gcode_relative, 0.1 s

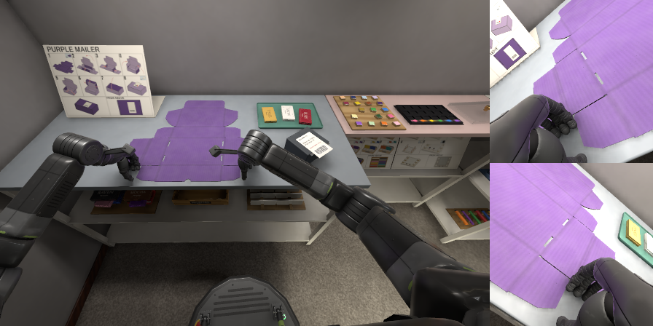R 505 -36 798, -13 5 -99, 99 -2 -13, 37, tips 15 22 124, 20 74 126, 4 73 126, -12 73 122, -27 75 109. L 531 361 799, -13 0 -99, -99 -2 13, 37, tips 15 -21 124, 21 -74 126, 4 -72 126, -12 -73 122, -28 -75 109. Base. Head -5 47. Camera 106 -5 1339, 63 -6 -77, -8 -100 1

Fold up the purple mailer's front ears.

T1 G91 G1 X-13.0 Y1.2 Z0.0 A0.0 B0.0 C0.0 S38.8
T2 G91 G1 X-12.4 Y2.0 Z0.2 A-0.7 B0.0 C-2.2 S37.6
